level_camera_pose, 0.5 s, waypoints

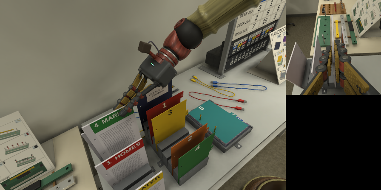R -101 299 290, -73 52 -44, -51 1 86, 3. Base. Camera 630, -10 65 75, 99 15 0
R475575323427552456449501586003 B500500500

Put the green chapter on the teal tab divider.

R478546329433552447453526584000 B500499500
